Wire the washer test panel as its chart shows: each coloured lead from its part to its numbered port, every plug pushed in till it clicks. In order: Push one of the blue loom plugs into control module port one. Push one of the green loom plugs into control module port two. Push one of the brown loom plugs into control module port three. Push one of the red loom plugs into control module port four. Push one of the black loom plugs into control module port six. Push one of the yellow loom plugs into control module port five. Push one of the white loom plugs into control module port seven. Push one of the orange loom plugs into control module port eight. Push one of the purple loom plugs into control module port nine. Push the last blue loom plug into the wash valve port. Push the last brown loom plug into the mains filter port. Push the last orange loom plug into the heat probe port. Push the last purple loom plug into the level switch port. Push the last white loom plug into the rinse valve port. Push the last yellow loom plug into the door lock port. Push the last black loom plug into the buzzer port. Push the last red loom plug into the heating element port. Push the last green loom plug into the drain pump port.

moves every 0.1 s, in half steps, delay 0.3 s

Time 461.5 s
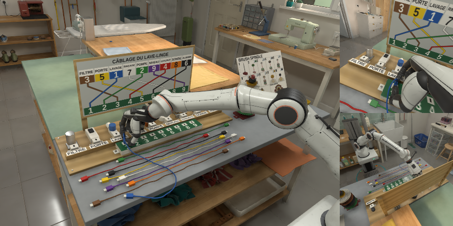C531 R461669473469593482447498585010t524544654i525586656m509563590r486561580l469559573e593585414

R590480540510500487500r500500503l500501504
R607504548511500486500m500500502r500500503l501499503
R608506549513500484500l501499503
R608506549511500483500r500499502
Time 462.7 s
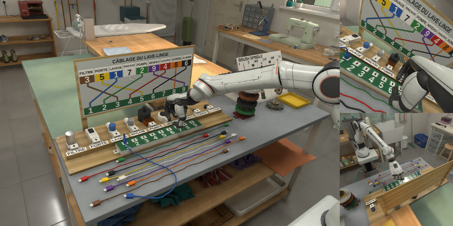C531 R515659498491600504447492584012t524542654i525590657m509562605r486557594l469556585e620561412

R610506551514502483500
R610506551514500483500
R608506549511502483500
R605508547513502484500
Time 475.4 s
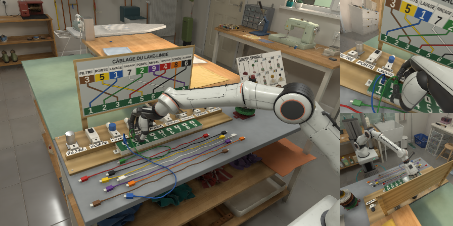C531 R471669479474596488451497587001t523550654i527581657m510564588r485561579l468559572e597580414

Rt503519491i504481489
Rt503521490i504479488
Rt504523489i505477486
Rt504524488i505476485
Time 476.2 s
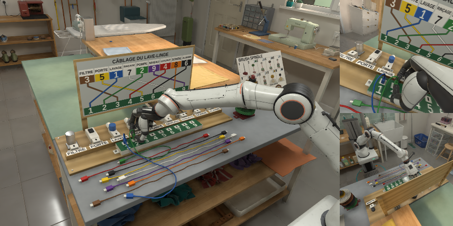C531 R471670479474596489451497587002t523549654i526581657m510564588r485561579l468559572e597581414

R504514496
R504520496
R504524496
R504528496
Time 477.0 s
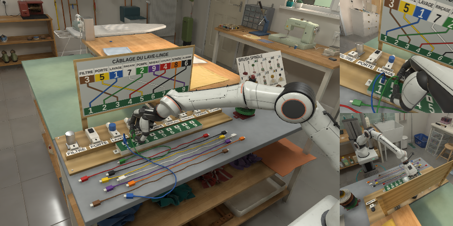C531 R471671479471595487450496587002t523549654i527581657m510564588r485561579l468559572e597580414

R503510497t503518493i503483491
R501498499t501505498i501494498
R500492500t499499500i499501500
R500490500t500498500i498502500
R501488499t500498500i499502500
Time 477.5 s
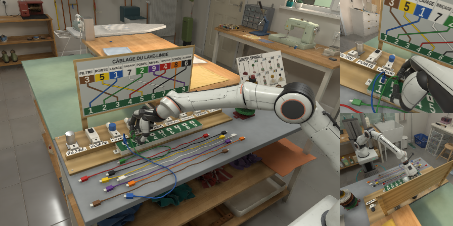C531 R471672479472595487450497587001t524549654i528580657m510564589r485561579l468559572e597581415

R503484500t500498499i499502499
R503480500t500494501i498508499m500499503r500499502l500499502
R503472500t501495501m500498509r500498506l501498505
R510444498501500499500t501497501m500497511r501495507l502496506
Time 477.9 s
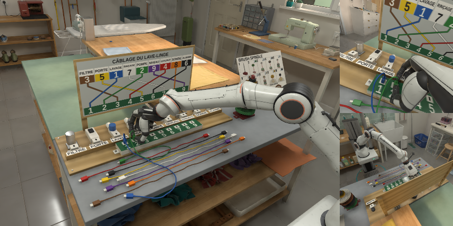C531 R471671479472595487450497587005t523547654i527582657m510564589r485561579l468559572e597580414

R524424498501500496500t501501500i499502500m499499510r500498508l501498507
R557440499506500491500m499500507
R588480499510500484500m500501505r500501505l501500505
R607502499512500481500m500501503r500500503l501500502
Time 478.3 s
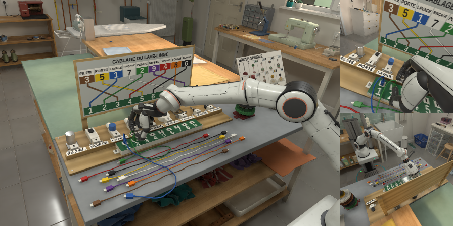C531 R471666479472595487450497587013t523542655i525590656m510562595r486559583l469557576e599578414

R610508498512498479500i500499500r500500503l501500503
R613510498512498479500r500499502
R615510497512500479500
R615510497512500479500
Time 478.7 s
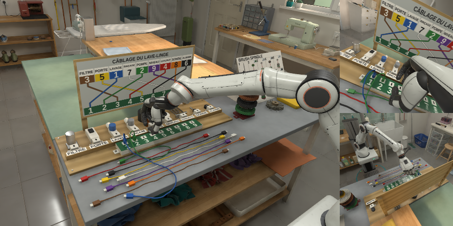C531 R488657479481598494450495586012t524543654i525591656m509562605r486558592l470555583e609566409

R615510497512500476500
R615510497512500476500
R613510498512500479500
R613512498512500479500
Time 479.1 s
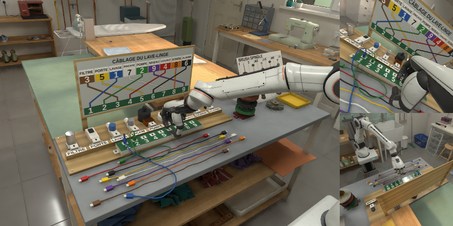C531 R510658479492600503449494586012t524543654i525591656m509562605r486557594l470555585e622557403

R610510498512500479500
R612512497511500477500
R607516499511500477500
R599528499511500480500
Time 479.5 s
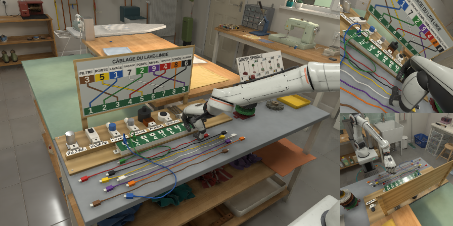C531 R538661479509599514447493585012t524543654i525591656m509562605r486557594l470556585e633551398

R588538499512500481500
R581546497511502483500
R569546498510502484500
R541530498
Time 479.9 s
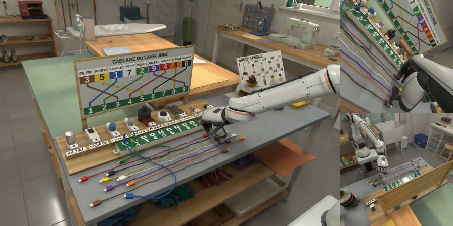C531 R559663479521595522446493584012t524543654i525591656m509562605r486557594l470555585e643547393

R514510500501500496500
hold
hold
hold
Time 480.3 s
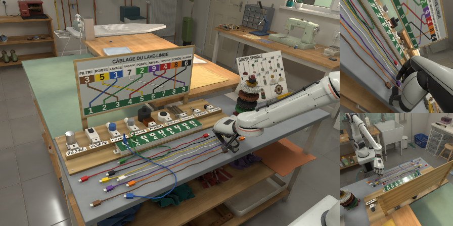C531 R575672479531591528446493584012t524543654i525591656m509562605r486557594l470555585e643547392

R503516497500502500500
R507530496500504500500
R506532497
R504526499t500502500i500498500
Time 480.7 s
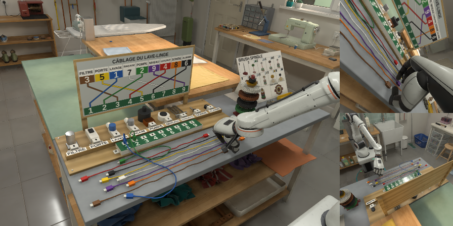C531 R576673479532590529445493583012t524543654i525591656m509562605r486557594l470555585e643547393

R501516499t500504500i500495500
R501508499t500504500
Rt500503500i500495500
Rt500502500i500495500
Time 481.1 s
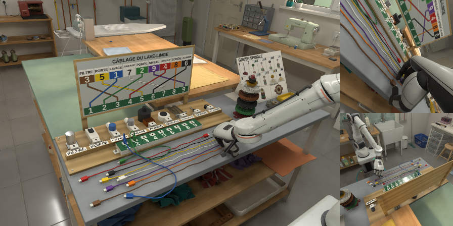C531 R576679479533590528447493585012t524543654i525591656m509562605r486557594l470555585e639548395

Rt500502500i500495500
Rt500503500i501495500
Rt500499500i500499500
Rt501501499i501497498m500500499r500500499l500500499
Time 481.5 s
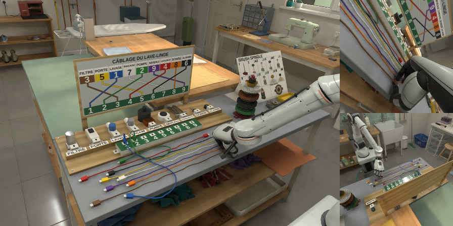C531 R576681479533590528447493584004t524548655i525585657m509562605r486557594l470555585e638549395

Rt501504498i501495497m500500495r500500496l500500496
Rt501506497i501494497l501500496
Rm500500495r500500496l501501496
Rt501507498i501494498m500500496r500500496l501501496
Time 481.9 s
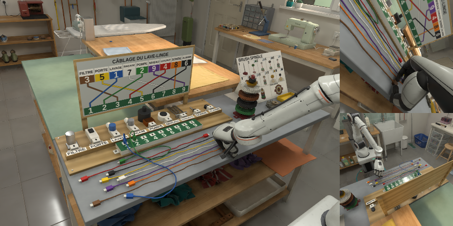C531 R576680479533590528447493584003t524548655i526583657m509562605r486557594l470555585e638549395

R503496497m500500496r500500496
R512490481500490500500m500500496r500501496l500501497
R519484466500482500500i501494497m500500496r500501496l500501497
R518494467501484499500m500500496r500501496l500501497
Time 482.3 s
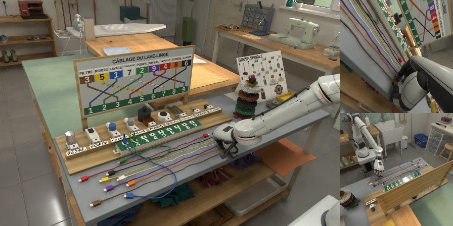C531 R577681479533590528447493584002t525549654i526581656m509562599r486557589l470556580e638549395

R508510480506490494500m500500496r499501497l500501497
R501516490514498480500
R497512494525504469500m500502498r499502498l500501498
R494508494531504463500
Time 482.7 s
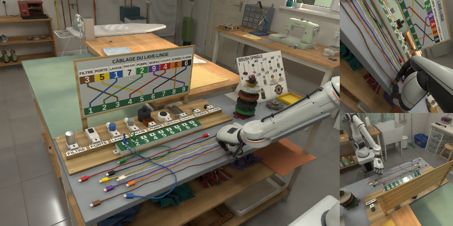C531 R579679473530590532439493579001t525549655i526581657m509562593r486558583l470558575e645547391

R496508496531504460500
R497510494531504460500m500500499r500502499
R497512494531504460500
R497512494531504460500
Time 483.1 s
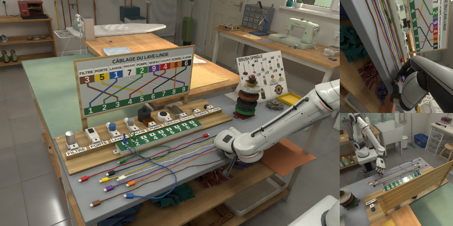C531 R580680472544579543438492578002t524549654i526581657m509563590r486559580l469559573e633550393

R499512496531504460500
R499512499531504460500
R499512499529504461500
R501510499519502474500
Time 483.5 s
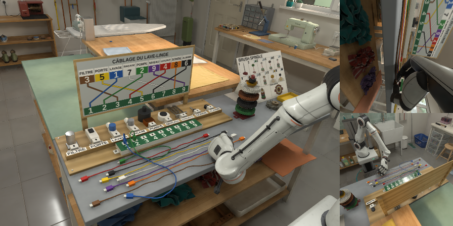C531 R580680472567547558438492578002t523550654i526582657m509564589r486561579l469559572e613560395

hold
hold
R504478501489500511500t504509496i501491496m500500501l501500501
R503450503478498526500t505516492i503484491m500500503r500499502l501500502
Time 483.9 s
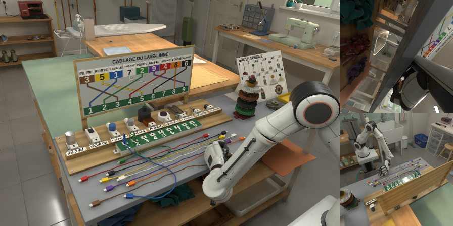C531 R579679472576519563438493578002t522549654i526582657m509564589r486561579l469559572e598572396

R489438514471498536500t505524487i505478486m500500502
R471444530468498541500r499500500l501500500
R447456549467500543500t504525487i505477486m500500499l500500499
R429466565467500543500m500500498r500501498
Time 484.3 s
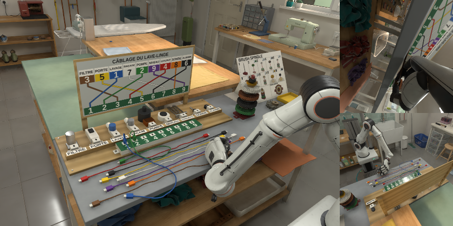C531 R579676472574526562438493578002t524549654i526581656m509564589r486561580l469559572e606564395

R420472568468500541500
R417472565469500543500
R414470539468500544500
R411470505471498544500
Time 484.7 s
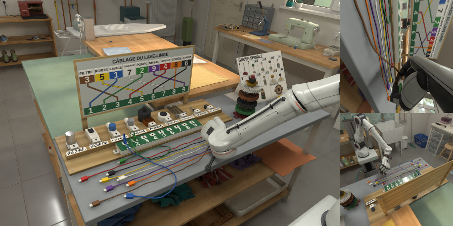C531 R567668482559564550439494579001t524550654i526581656m509564590r485561580l469559573e623554396

R406470479472498546500
R406472465472500546500
R405472457470500546500
R406474456470500546500
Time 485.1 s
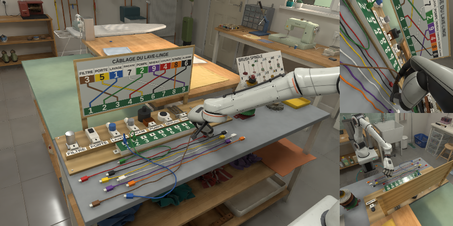C531 R547663489536588531442495581001t524550654i526581656m509564589r486561580l469559573e626554401

R405476460471500544500
R410482466472500540500
R416490480476500533500
R425498497483500523500
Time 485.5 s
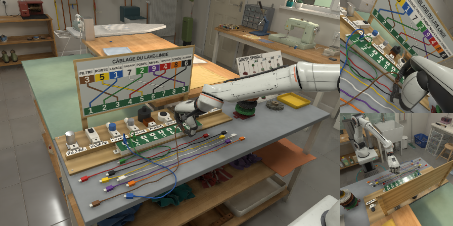C531 R523658480505599511445494583001t524550654i526581656m509564589r486561580l469559573e626554401

R434508514490500516500
R441516526
R442520533
R447520535499500501500
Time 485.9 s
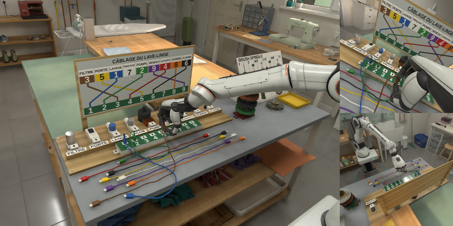C531 R503655475482598495446495584001t524550654i526581656m509564589r486561580l469559573e620558404

R468514522
R492506506500500503500
hold
R504500499
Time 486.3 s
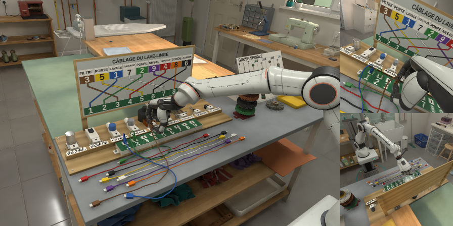C531 R489659482479598492446495584001t524550654i526581656m509564589r486561580l469559573e610567411

hold
hold
hold
R489512503
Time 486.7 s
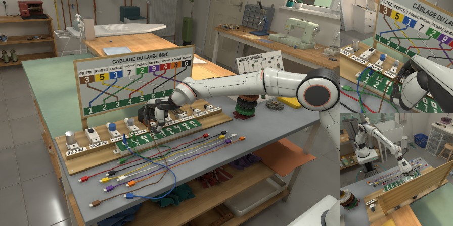C531 R488659483478597492446495584001t524550654i526581656m509564589r486561580l469559573e609568412

R476526507500502497500
R472534509
R473530507500502497500
R486524506
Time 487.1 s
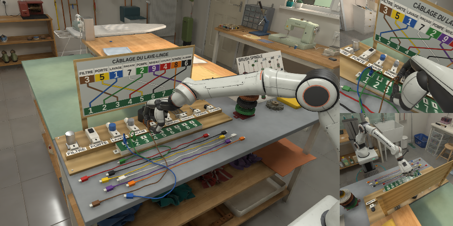C531 R487660483478597492446494584001t524550654i526581656m509564589r486561580l469559573e608569412

R494518503
R500510503
R500506503
R501508501
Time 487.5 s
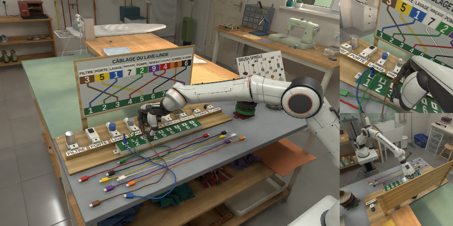C531 R481668485481598492447497585001t524550654i526581656m509564589r486561580l469559573e601576415

R503510500
R503512497
R503516497
hold
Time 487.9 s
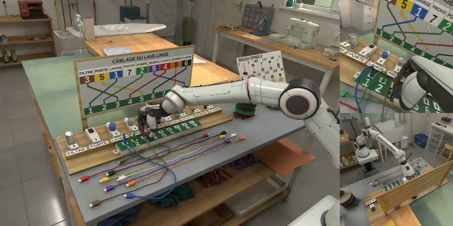C531 R481670486481598492447496585001t524550654i526581656m509564589r486561580l469559573e601577415

hold
hold
R503508497499498501500
R504508499497498503500
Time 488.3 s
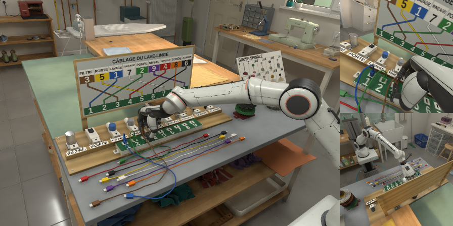C531 R481671485480598493447496585001t524550654i526581656m509564589r486561580l469559573e600577415

R504512499
R503518497
R503522497
R503528497
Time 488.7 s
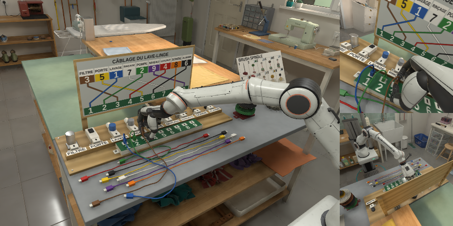C531 R481671486479597492446496584001t524550654i526581656m509564589r486561580l469559573e601577416

R503532497
R501528496
R501528496
hold
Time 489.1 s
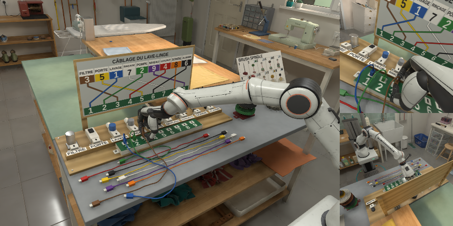C531 R481672486478597492446495584001t524550654i526581656m509564589r486561580l469559573e601577416

hold
R501512499t501513495i502487494
R503498500t500500501i500499500
R503494500t500499500i500501500
R501492499t500498500i500502500
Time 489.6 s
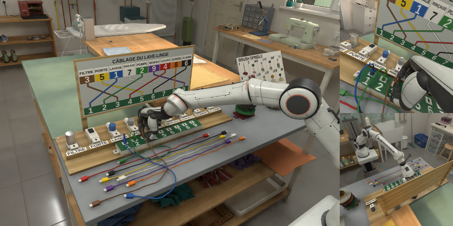C531 R481673486478597492447495584002t524549654i526581656m509564589r486561580l469559573e601578416

R501490499t501498499i500502499
R503486500t501498499i500502499
R503480500t500494500i499507500m500499506r500499502l501498503
R504472499t500496501m500499508r500497509l501496505
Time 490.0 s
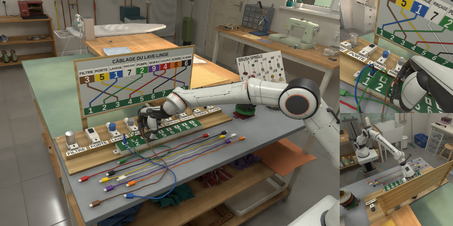C531 R481672486479597491447496584005t524547654i526583656m509564589r486561580l469559573e601578416

R508442500501500499500t500498501m500500508r500499507l501498507
R518418504503500497500m500500508r500499503
R548440513508500491500m500499508r500500503l501500502
R582482521514500483500m500500503l500500502
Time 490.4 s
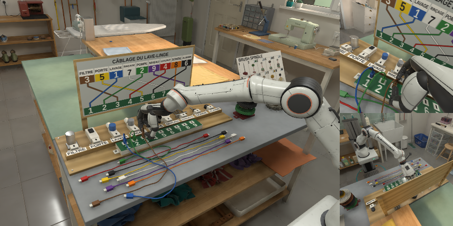C531 R481667486479597491447496584013t524542654i525590656m509563596r486558586l469556577e602576415

R599504527517500480500m500500503r500500503l500500502
R604508528518502479500r500500503l500500502
R606512528518502479500r500500503l501500503
R608514527519502477500r500499502
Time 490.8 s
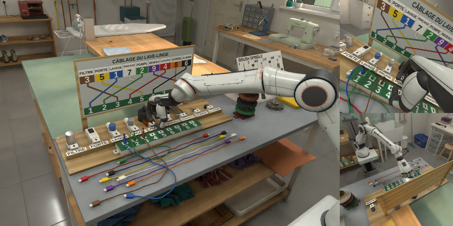C531 R494658490487599499446494584012t524542655i525590656m509562603r486558590l469556581e608569413

R605512527518502476500r500499502
R606512528518502476500
R605516530518502479500
R598518526518500479500
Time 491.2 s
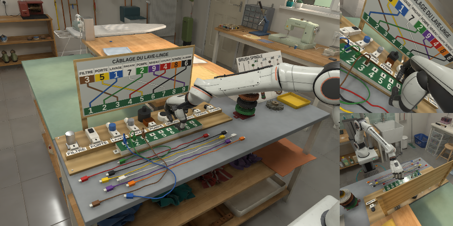C531 R517660496502599513446490584012t524543655i525590656m509562605r486558593l470556584e618561409

R594528524517502477500
R584536523515502481500
R575546520514502483500
R565546516511502486500
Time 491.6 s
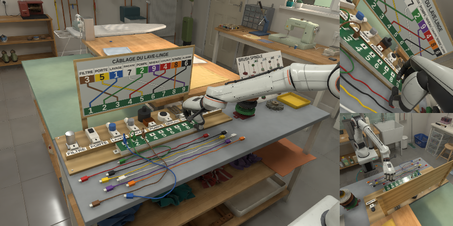C531 R540663503517595526445487582012t524543655i525590656m509562605r486557594l470556584e625556407

R538530509
R514510503503500497500
hold
hold
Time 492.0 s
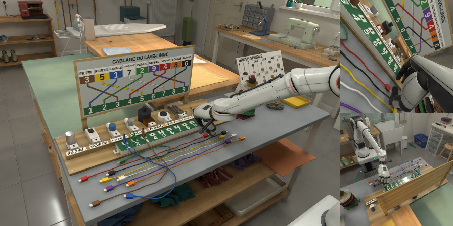C531 R555673507527590534444486582012t524543655i525590656m509562605r486557594l470556584e626556408

hold
R506516494500502500500
R508530491500504500500
R508532494500504500500
